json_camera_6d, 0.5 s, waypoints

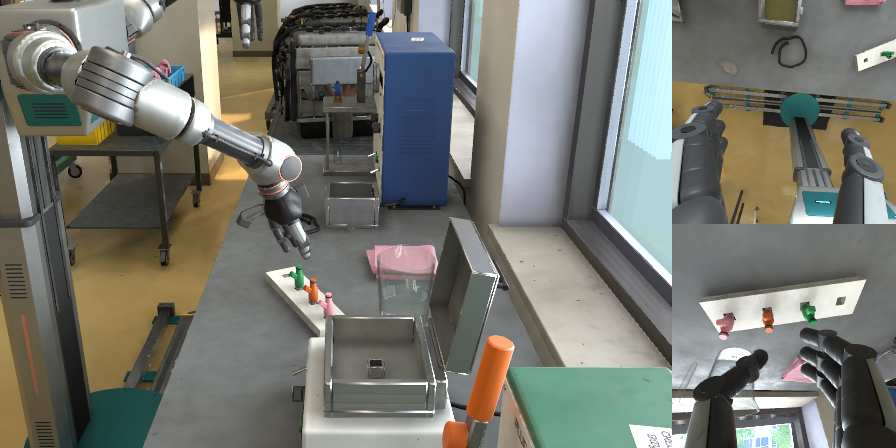R -76 47 1469, 29 77 57, -44 -43 79, 35, tips 0 -27 145, 23 26 146, 0 26 147, -23 26 146. L -224 -479 1807, 0 93 37, 1 37 -93, 126, tips 0 76 145, 23 -74 147, 0 -74 147, -23 -74 147. Base. Camera 735, 0 -93 -37
{"right": {"position": [-0.076, 0.047, 1.469], "rotation": [-0.851, 0.480, -0.213, -0.439, -0.427, 0.791], "gripper": 0.035, "thumb": [0.000, -0.027, 0.145], "index": [0.023, 0.026, 0.146], "middle": [0.000, 0.026, 0.147], "ring": [-0.023, 0.026, 0.146]}, "left": {"position": [-0.224, -0.479, 1.807], "rotation": [1.000, -0.006, 0.013, 0.014, 0.367, -0.930], "gripper": 0.126, "thumb": [0.000, 0.076, 0.145], "index": [0.023, -0.074, 0.147], "middle": [0.000, -0.074, 0.147], "ring": [-0.023, -0.074, 0.147]}, "base": [0.000, 0.000, 0.000]}

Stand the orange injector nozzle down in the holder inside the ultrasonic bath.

{"right": {"position": [-0.079, 0.061, 1.463], "rotation": [-0.849, 0.483, -0.214, -0.441, -0.426, 0.790], "gripper": 0.035, "thumb": [0.000, -0.027, 0.144], "index": [0.023, 0.026, 0.146], "middle": [0.000, 0.026, 0.147], "ring": [-0.023, 0.026, 0.146]}, "left": {"position": [-0.224, -0.479, 1.807], "rotation": [1.000, -0.005, 0.013, 0.014, 0.367, -0.930], "gripper": 0.126, "thumb": [0.000, 0.076, 0.145], "index": [0.023, -0.074, 0.147], "middle": [0.000, -0.074, 0.147], "ring": [-0.023, -0.074, 0.147]}, "base": [0.000, 0.000, -0.001]}
